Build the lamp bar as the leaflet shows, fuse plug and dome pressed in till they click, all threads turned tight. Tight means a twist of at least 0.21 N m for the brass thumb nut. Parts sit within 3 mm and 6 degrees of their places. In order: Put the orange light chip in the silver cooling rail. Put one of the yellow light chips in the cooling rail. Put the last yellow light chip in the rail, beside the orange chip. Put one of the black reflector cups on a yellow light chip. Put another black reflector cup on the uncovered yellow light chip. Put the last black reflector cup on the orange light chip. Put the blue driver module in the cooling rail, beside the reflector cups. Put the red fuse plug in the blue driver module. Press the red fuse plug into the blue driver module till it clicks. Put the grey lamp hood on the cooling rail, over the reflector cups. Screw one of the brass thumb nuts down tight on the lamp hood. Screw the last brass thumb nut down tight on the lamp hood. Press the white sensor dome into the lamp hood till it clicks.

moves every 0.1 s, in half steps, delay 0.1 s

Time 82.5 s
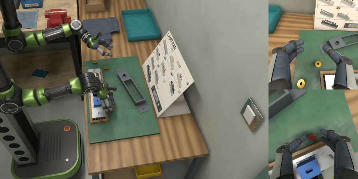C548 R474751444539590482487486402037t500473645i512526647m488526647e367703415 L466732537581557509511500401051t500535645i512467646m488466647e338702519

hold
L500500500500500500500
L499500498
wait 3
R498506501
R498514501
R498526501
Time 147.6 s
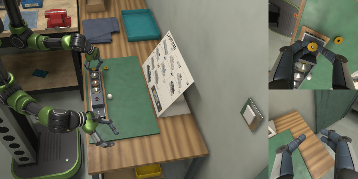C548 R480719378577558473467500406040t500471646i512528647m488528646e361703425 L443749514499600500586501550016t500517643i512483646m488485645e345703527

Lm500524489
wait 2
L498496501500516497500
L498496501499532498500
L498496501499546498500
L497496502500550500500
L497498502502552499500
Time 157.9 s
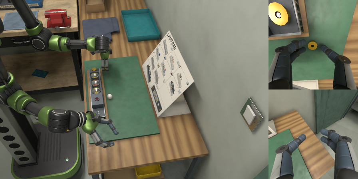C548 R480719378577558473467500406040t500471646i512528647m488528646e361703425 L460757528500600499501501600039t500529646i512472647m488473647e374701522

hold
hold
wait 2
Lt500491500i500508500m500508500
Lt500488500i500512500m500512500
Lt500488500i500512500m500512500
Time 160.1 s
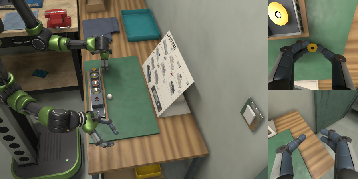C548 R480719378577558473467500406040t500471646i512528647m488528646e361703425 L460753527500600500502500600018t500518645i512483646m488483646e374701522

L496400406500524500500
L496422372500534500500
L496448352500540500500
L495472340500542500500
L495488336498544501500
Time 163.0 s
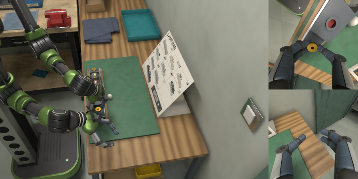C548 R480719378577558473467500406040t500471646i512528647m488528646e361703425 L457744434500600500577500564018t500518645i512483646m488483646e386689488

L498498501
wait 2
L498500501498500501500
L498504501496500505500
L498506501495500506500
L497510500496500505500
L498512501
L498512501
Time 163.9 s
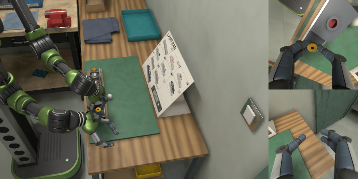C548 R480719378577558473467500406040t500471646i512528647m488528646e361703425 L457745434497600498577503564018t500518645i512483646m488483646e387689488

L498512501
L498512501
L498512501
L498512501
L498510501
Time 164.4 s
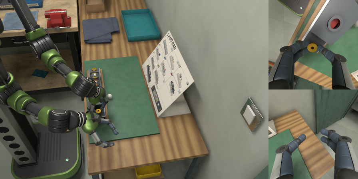C548 R480719378577558473467500406040t500471646i512528647m488528646e361703425 L457748434497600498576504564018t500518645i512483646m488483646e387689488

hold
L498498501
hold
hold
hold
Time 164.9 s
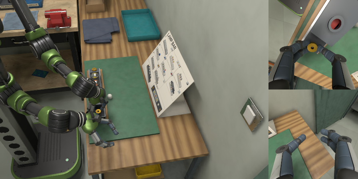C548 R480719378577558473467500406040t500471646i512528647m488528646e361703425 L457748434497600498576504564018t500517645i512482646m488483646e387689488

Li500508497m500507498
hold
L498500501500504500500
L500500500500516500500
L500500500500530500500
L500500500500540500500
L500500500499542498500
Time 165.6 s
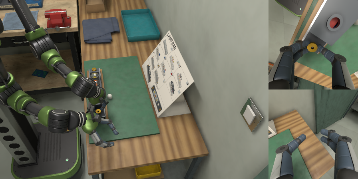C548 R480719378577558473467500406040t500471646i512528647m488528646e361703425 L457748434497600499582504557018t500517645i512482646m488483646e386690489

L500500500499530498500
hold
hold
L498500501500502500500
hold
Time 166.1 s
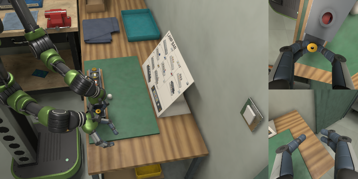C548 R480719378577558473467500406040t500471646i512528647m488528646e361703425 L457748434497600499590503543017t500517645i512482646m488483646e385691491

L498498501
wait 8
L497498500500500497500t500495498i500506498m500505498
L493500500503500493500t500499500i500501500m500501500
L474500509t500501500i500499500m500499500
L458500513t500502500i500497500m500497500
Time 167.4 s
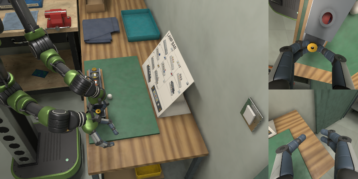C548 R480719378577558473467500406040t500471646i512528647m488528646e361703425 L457748434499600500590502543019t500519645i512482646m488483646e383692491

L467500502
L488500484
L506500461
L515500452t500494498
L529500469t500491498
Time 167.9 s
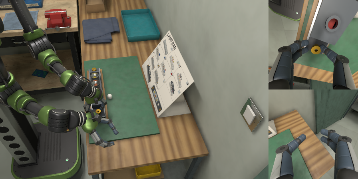C548 R480719378577557473467500406040t500471646i512528647m488528646e361703425 L455748433500600500590500543032t500528647i512479646m488480646e383691489

L539500496t500488497
L533498528t500490497
L514498547t500499500
L490498554t500504501
L475500550
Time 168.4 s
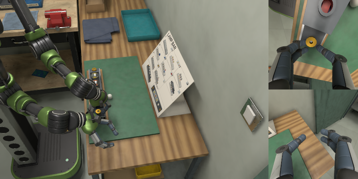C548 R479719377577558473467500406040t500471646i512528647m488528646e360703425 L460748433499600500590501543025t500518644i512472648m488480646e385691490

L458500528i500509498
L448502503i500506499
L465502479i500502500m500508499
L490500463i500499500m500503499
L509498454m500501500
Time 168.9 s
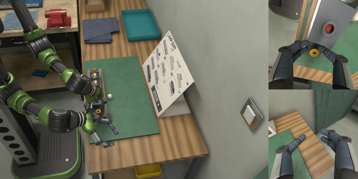C548 R480719378577557473467500406040t500471646i512528647m488528646e361703425 L453748436500600500590500543026t500523645i512480646m488480646e381693493

L517498448m500499500
L529500469
L539500496t500492499
L533498528t500493499
L514496547t500498500
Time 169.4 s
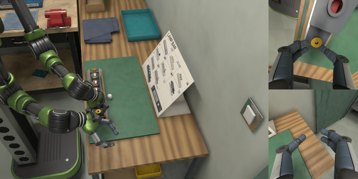C548 R480719377577558473467500406040t500471646i512528647m488528646e361703425 L459749430499600500590500543026t500522645i512479646m488479646e386689487

L492498553t500501500
L475500550i500506499
L458500528i500509499
L448502503m500506499
L465500479i500501500m500507499
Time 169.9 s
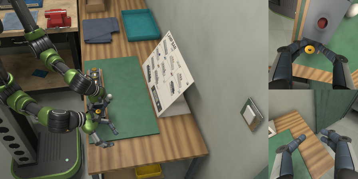C548 R480719378577558473467500406040t500471646i512528647m488528646e361703425 L456748437500600500590501543028t500522645i512479647m488475647e381694494

L490500463m500503500
L509498454m500501500
L517498448i500499500m500499500
L529500469t500494499
L540500498t500492499
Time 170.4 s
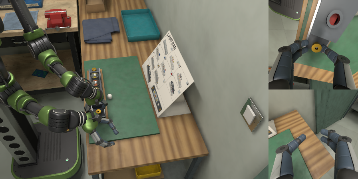C548 R480719378577558473467500406040t500471646i512528647m488528646e361703425 L456749431500600500590500543032t500528646i512479647m488479647e384690488

L533498528t500493499
L516496545t500498500
L492498553t500501500
L476500549i500506499
L458500528i500509498m500501500
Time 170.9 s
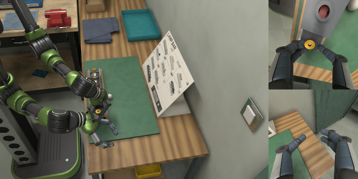C548 R479719377577557473467500406040t500471646i512528647m488528646e360703425 L459748435499600500590501543031t500522645i512473648m488475647e384692492

L448502503m500507499
L462500478i500501500m500508499
L490498463m500503499
L509498454
L518498450m500499500
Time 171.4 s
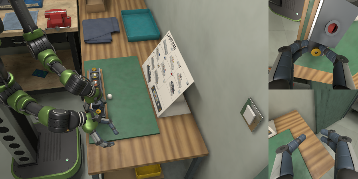C548 R480719378577557473467500406040t500471646i512528647m488528646e361703425 L454749435500600500590500543030t500527646i512479647m488480646e382692491

L529500469t500493499
L540500498t500491498
L534498527t500492498
L516496545t500499500
L492498553
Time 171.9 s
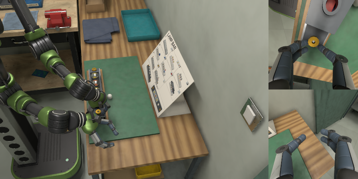C548 R479719377577558473467500406040t500471646i512528647m488528646e361703425 L460749431499600500590501543026t500520645i512475648m488479647e386690488

L475500550
L458500528t500502500i500509498
L448502503t500501500m500506499
L465500479i500501500m500508499
L490498463m500503499
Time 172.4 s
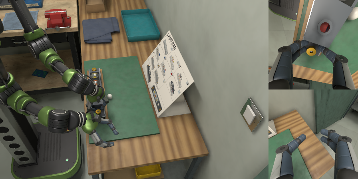C548 R480719378577558473467500406040t500471646i512528647m488528646e361703425 L454749437500600500590501543027t500522645i512480646m488477647e380694494

L509498454i500499500
L517498448m500499500
L529498469t500493499
L540498498t500491498
L533498528t500493498
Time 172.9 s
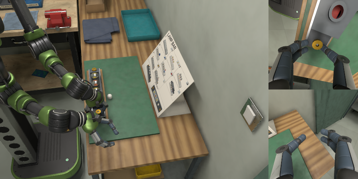C548 R480719378577558473467500406040t500471646i512528647m488528646e361703425 L457749429499600500590500543028t500524646i512479646m488479646e386689487

L514498547t500499499
L492498553t500501500
L479500550t500502501i500506499
L480500520i500509499
L486502491m500507499
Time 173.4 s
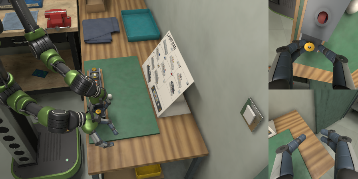C548 R479719377577558473467500406040t500471646i512528647m488528646e361703425 L458748436500600500590501543031t500522645i512477647m488472648e383693493

L494500477i500501500m500509498
Lm500508498
L497498492
Li500499500
hold
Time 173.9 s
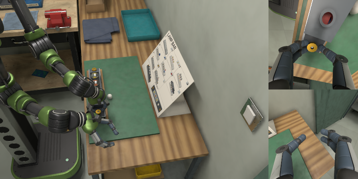C548 R480719378577558473467500406040t500471646i512528647m488528646e361703425 L457749434499600500590500543026t500523646i512479647m488480646e384692491

hold
L475498510m500501500
L459498515
L468500504m500500501
L491498481m500498501
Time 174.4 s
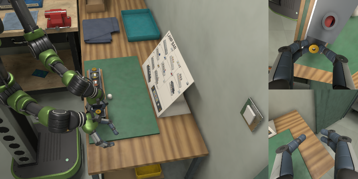C548 R480719378577558473467500406040t500471646i512528647m488528646e361703425 L454749435500600500590500543028t500525646i512479647m488481646e381694493

L509498461
L516498451t500495499m500498500
L531500468t500492498
L542500497t500490498
L534498527t500491498
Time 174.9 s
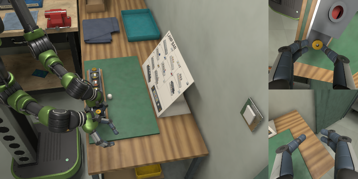C548 R480719378577558473467500406040t500471646i512528647m488528646e361703425 L457749429499600500590500543028t500524646i512479647m488479647e386689487

L514496547t500499500
L492498553t500502500
L475500550
L458500528i500509498
L448500503m500507498
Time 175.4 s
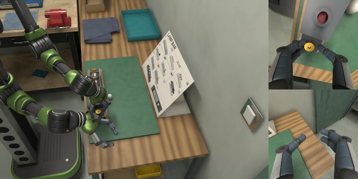C548 R479719377577558473467500406040t500471646i512528647m488528646e361703425 L458748437500600500590501543030t500522645i512477647m488472648e382693493

L464500477i500501499m500508498
L490498463i500499500m500503499
L509498454
L517498448m500499501
L531498468t500494499
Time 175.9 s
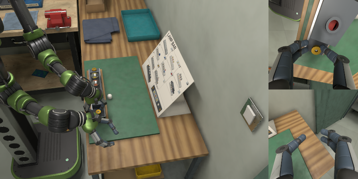C548 R480719378577558473467500406040t500471646i512528647m488528646e361703425 L455749433500600500590500543032t500529646i512479646m488480646e383691489

L541500495t500492499
L534498527t500492499
L514498547t500498500
L492498553t500501500
L475500550i500506499
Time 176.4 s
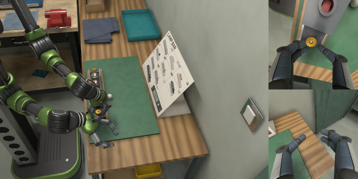C548 R479719377577558473467500406040t500471646i512528647m488528646e360703425 L460749433499600500590501543028t500521645i512472648m488478647e385691490

L458500528i500509498
L448500503m500506498
L465500479i500501500m500508498
L490498463m500503499
L509498454
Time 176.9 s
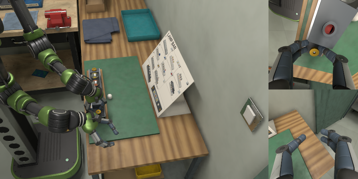C548 R480719378577557473467500406040t500471646i512528647m488528646e361703425 L453749436500600500590500543027t500524646i512480646m488479646e381693493

L517498448i500499500m500499500
L529498469t500493499
L540500498t500491498
L533498528t500493498
L516498545t500499499
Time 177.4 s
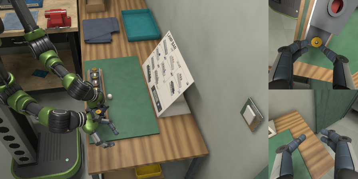C548 R480719377577558473467500406040t500471646i512528647m488528646e361703425 L459749430499600500590500543026t500522645i512479646m488479646e386689487

L492498553t500501501
L475500550t500502501i500506499
L458500528i500509498m500501500
L448500503i500506499
L465500479i500501500m500508499
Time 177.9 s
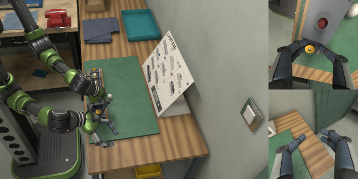C548 R480719378577558473467500406040t500471646i512528647m488528646e361703425 L456749437500600500590501543028t500522646i512479646m488475647e381694494

L490498463m500503500
L509498454m500501500
L517498448m500499500
L529498469t500493499
L540500498t500491498
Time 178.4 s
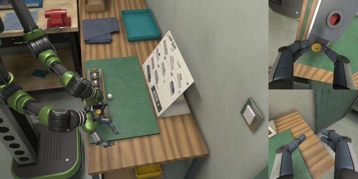C548 R480719378577558473467500406040t500471646i512528647m488528646e361703425 L456749431500600500590500543032t500528647i512479646m488479647e384690488

L533498528t500493498
L516498545t500499499
L492498553t500501500
L475500550t500502501i500506499
L458500528i500509498
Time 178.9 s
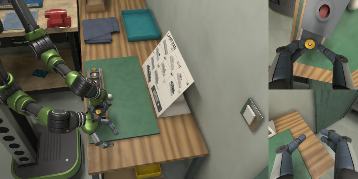C548 R479719377577557473467500406040t500471646i512528647m488528646e360703425 L459749435499600500590501543030t500521645i512472648m488475647e384692492

L448500503m500506499
L465498479i500501500m500508499
L490498463m500503500
L509498454
L516498451m500499500
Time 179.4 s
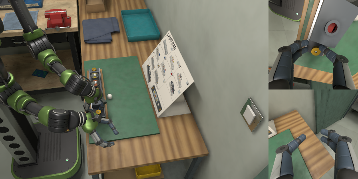C548 R480719378577557473467500406040t500471646i512528647m488528646e361703425 L454749435500600500590500543031t500527647i512479647m488479647e382692491

L531498468t500493498
L541498495t500490498
L534498527t500493498
L514498547t500499500
L492498553
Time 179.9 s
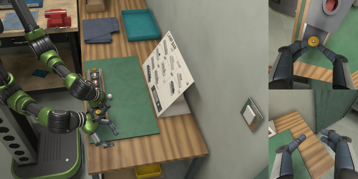C548 R479719377577558473467500406040t500471646i512528647m488528646e361703425 L460749431499600500590501543027t500520645i512475648m488479647e386690488

L479500550t500502501
L479500518i500509498
L483502493502498499500t500501500i500508498m500503499
L490498480500482500500i500503499m500506498
L495498484500466500500i500499500m500505499
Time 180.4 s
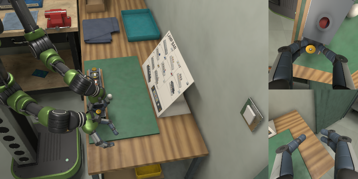C548 R480719378577558473467500406040t500471646i512528647m488528646e361703425 L457749436500600500590500543027t500522646i512480646m488476647e383692491

L499498491500466500500m500502500
Lm500500501
L497498500m500499500
hold
hold
